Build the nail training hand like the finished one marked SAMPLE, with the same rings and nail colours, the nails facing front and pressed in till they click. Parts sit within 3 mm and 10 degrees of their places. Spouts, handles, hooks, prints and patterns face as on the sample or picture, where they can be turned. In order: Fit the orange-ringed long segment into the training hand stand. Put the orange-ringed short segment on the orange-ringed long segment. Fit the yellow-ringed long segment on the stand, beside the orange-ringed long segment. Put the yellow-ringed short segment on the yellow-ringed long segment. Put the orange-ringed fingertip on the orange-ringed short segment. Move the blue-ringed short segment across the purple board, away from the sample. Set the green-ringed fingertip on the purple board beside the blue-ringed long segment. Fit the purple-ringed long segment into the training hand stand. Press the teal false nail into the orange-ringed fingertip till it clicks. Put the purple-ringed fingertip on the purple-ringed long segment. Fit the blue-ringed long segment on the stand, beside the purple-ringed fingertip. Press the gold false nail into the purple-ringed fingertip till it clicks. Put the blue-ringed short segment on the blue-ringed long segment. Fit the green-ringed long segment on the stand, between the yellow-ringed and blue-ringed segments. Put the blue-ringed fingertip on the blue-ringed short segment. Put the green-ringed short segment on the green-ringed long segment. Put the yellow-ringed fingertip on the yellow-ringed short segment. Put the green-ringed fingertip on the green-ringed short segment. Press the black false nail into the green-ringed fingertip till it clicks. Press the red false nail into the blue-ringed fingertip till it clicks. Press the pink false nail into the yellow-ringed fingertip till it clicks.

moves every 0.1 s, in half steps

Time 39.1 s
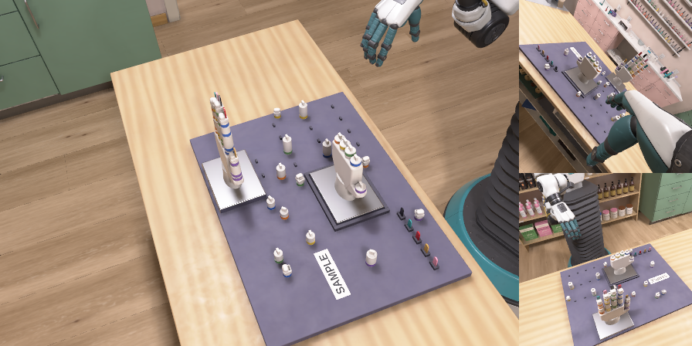C549 R554680485500600500421500439096t515488623i521606624m504606625r487607622l472604602e613695525

R504496499
R504490499
R502476500e499480506
R502458500e501462506
R502444500e501448506
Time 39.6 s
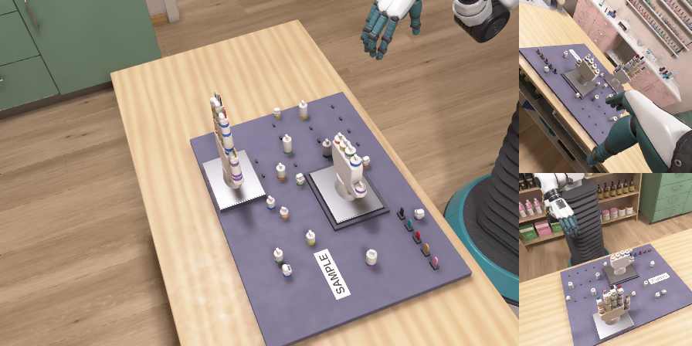C549 R554674485500600500421500439096t515488623i521606624m504606625r487607622l472604602e613691525

R504444499e500448502
R504450499e501452504
R504454499e501454506
R502462498e505460509
R502474498e509468511
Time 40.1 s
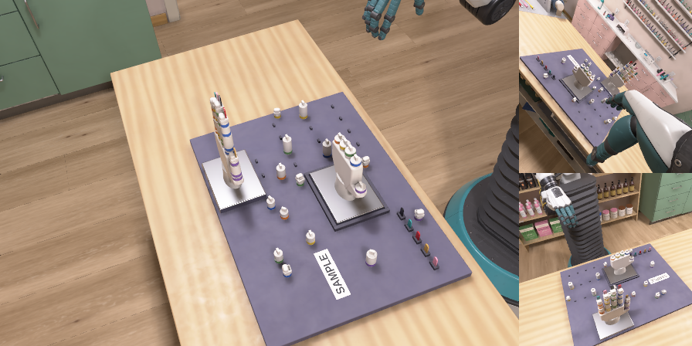C549 R554663485500600500421500439096t515488623i521606624m504606625r487607622l472604602e613678524

hold
hold
hold
hold
hold
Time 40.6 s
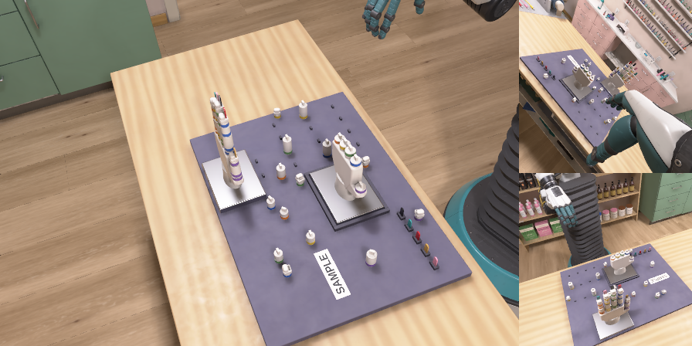C549 R554663485500600500421500439096t515488623i521606624m504606625r487607622l472604602e614676525

hold
R498498500500502500500
R479508503500508500500
R454524512500516500500
R431538519500524500500
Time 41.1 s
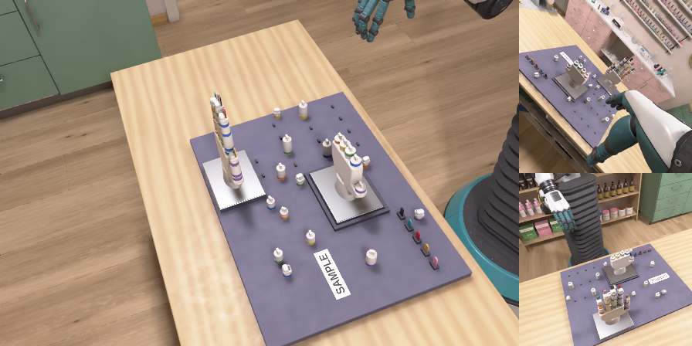C549 R548666487501600500416501445096t515488623i521606624m504606625r487607622l472604602e613676527

R422546526500528500500
R429542531500526502500
R448532527500520502500
R474516515500512502500
hold
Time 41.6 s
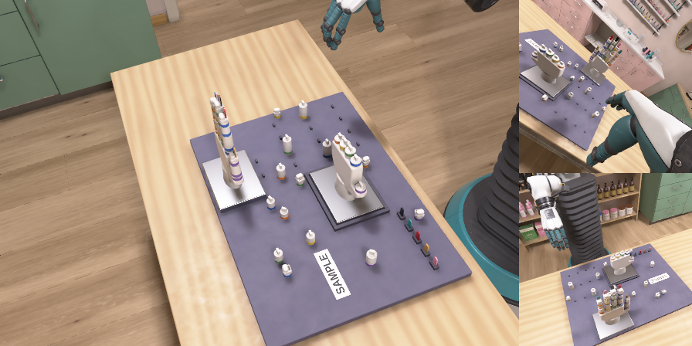C549 R533675493501600500408501461096t515488623i521606624m504606625r487607622l472604602e611675533

hold
R504496499
hold
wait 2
R504494501
R506492499
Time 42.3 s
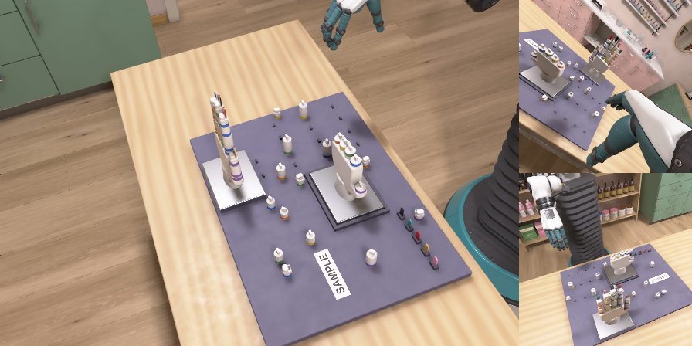C549 R534675493501600500408500461096t515488623i521606624m504606625r487607622l472604602e611675533

R506492499
hold
hold
hold
Rm500497500
Ri498500500m500480498r500487501l500497502
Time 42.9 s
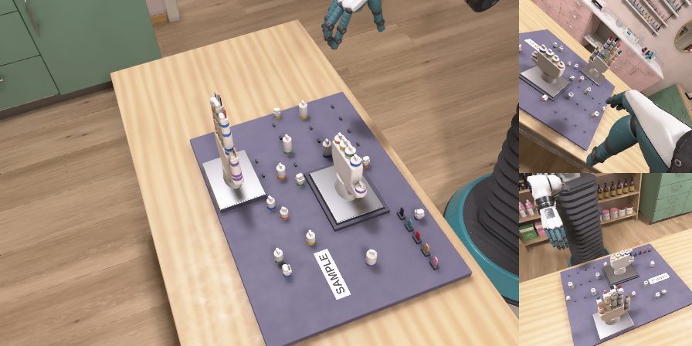C549 R534675493501600500408500461096t515488623i521606624m504604625r487606622l472604602e611675533

Ri496500500m500453483r500460494l502476507
Ri495500500m502445459r502439468l506444494
Rm503461454r503450451l507440465
Ri498500500m502485468r502476457l504463454
Rr501495479l501492467
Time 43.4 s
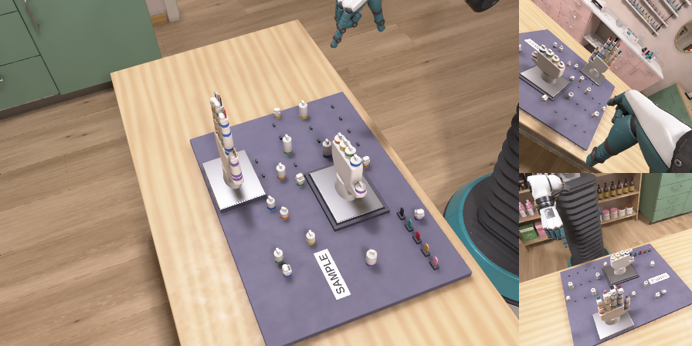C549 R534675493500600500408500461071t515488623i516605624m506544576r490540573l478538568e611675533

Rm500500496l500501486
Rr500500495l501501494
Rr500501495 B502502499
Rr500500498 B508505497
Rr500500499 B516510495
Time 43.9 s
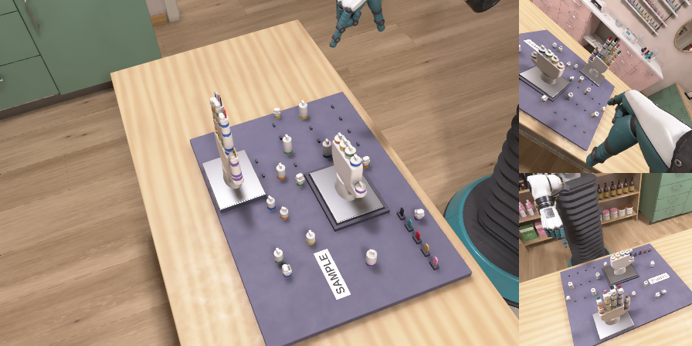C549 R534674492500600499408500461072t515488623i515606624m506544574r490540567l479539559e611675532

Rr500500499 B524515493
R497500490502500500500 B530519490
B536523488
B540526487
B544528485
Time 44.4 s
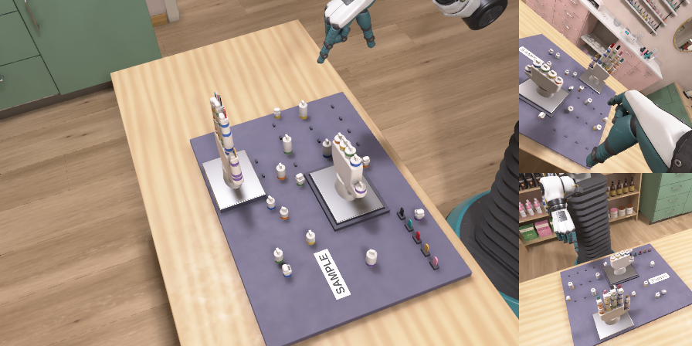C549 R525675478500600500406500465072t515488623i515606624m506544574r490540566l479539559e605675516

B547529484
B547529484
B547529485
B546529485
B543527486
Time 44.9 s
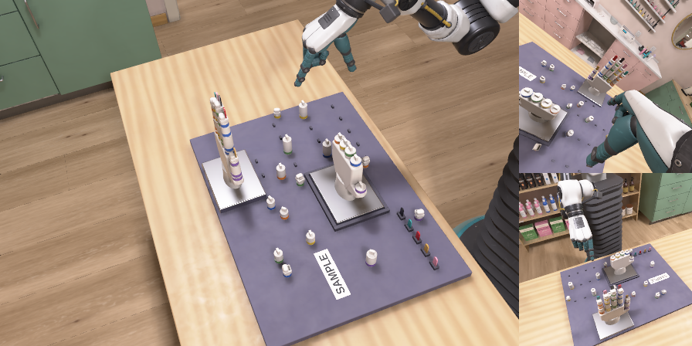C549 R513675460500600500404500471072t515488623i515606624m506544574r490540566l479539559e595675494

B538525487
B533521489
B528518491
B521513493
B513508495
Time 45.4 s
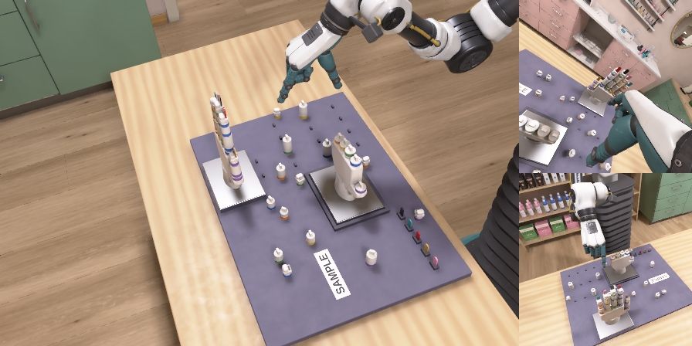C549 R505675449500600500403500474072t515488623i515606624m506544574r490540566l479539559e588675480

hold
hold
hold
hold
hold
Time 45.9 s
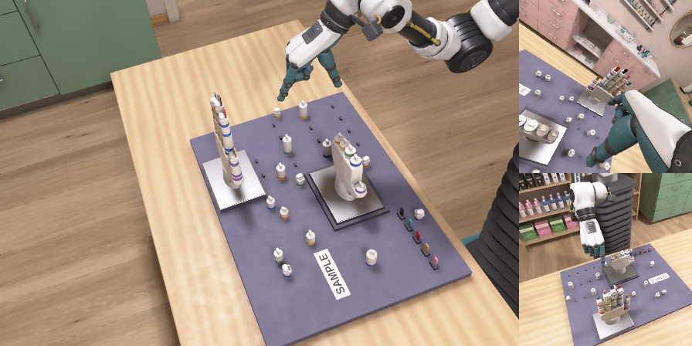C549 R505675450500600500403500474072t515488623i515606624m506544574r490540566l479539559e587675478

hold
hold
hold
hold
hold
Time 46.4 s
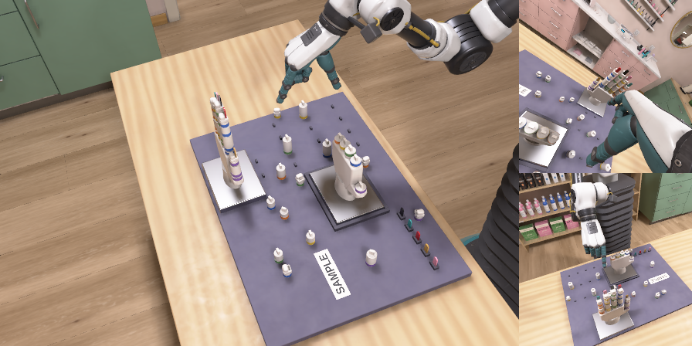C549 R505675449500600500403500474072t515488623i515606624m506544574r490540566l479539559e587675478

hold
R493512495
R483532492t500505501i500495501
R471558488t500512501i500489501
R465580487t500513501i500486501
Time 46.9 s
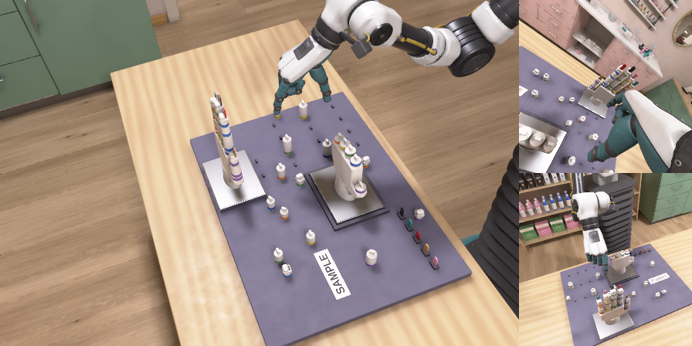C549 R500684448501600500403501474059t515496624i515597625m506544574r490540566l479539559e588676477

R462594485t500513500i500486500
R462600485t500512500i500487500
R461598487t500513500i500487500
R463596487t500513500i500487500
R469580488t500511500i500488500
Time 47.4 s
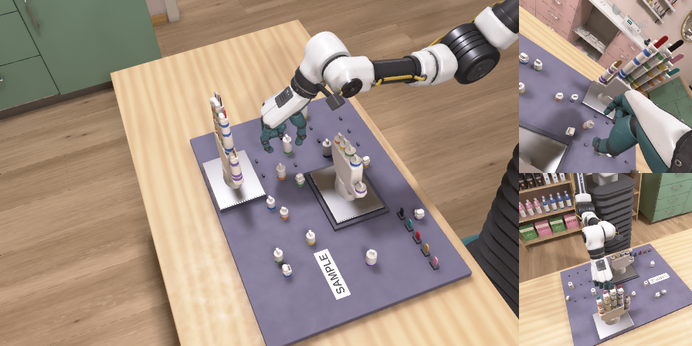C549 R490710444501600500403501474029t515516624i515575625m506544574r490540566l479539559e589676472

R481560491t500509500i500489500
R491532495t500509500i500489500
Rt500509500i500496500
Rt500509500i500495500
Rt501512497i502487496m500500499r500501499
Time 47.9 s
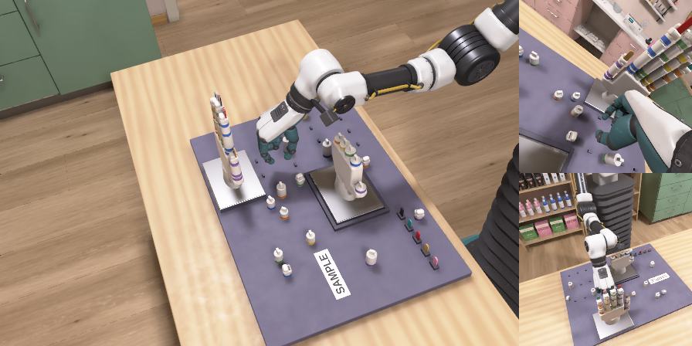C549 R488716444500600500403500474010t515529624i516564625m506544574r490540566l479539559e588676469

Rt500503500i500498500m500499500
Rt501516495i502485495m500500499r500500499l500500499
R503492490t499496501i498506502l500499500
R503486478500504500500t500496501m500500501r500500501l500500501
R503484460500510500500m500500501r500500501l500500501
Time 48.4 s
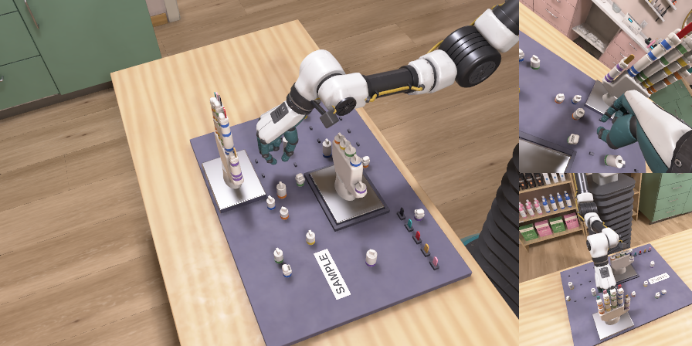C549 R488715441500600500403500476005t515533624i515561625m506544574r490540566l479539559e588675468

R504492444500514500500t500497501
R504500442502514502500i500501500
R502506454502510502500
R504506474
R501500490500502500500
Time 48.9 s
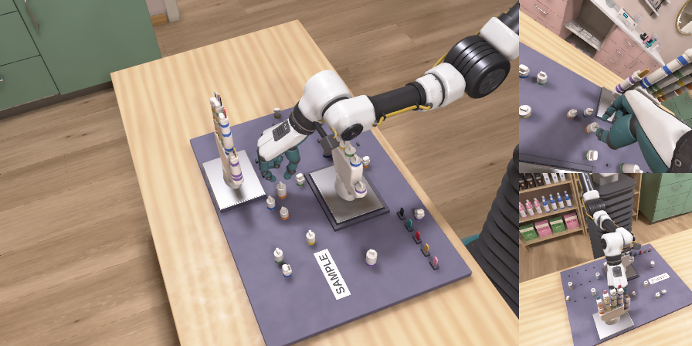C549 R488716430500600500401500485007t515531624i515562625m506544574r490540566l479539560e588673457

hold
hold
hold
R504504499500494500500
R502512500500488500500
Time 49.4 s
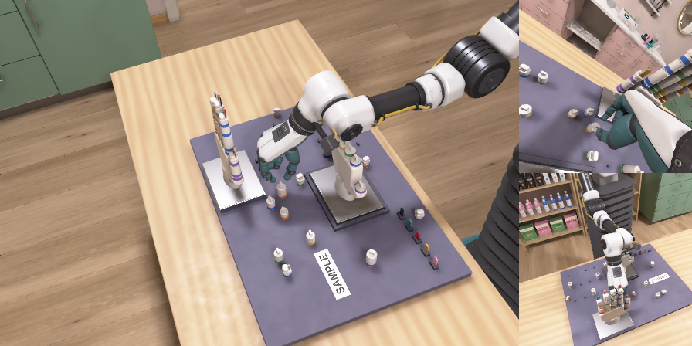C549 R488717430500600500402500482007t515531624i515562625m506544574r490540566l479539560e588673457

R502516502
R502514500
R502510498
R502506498
hold
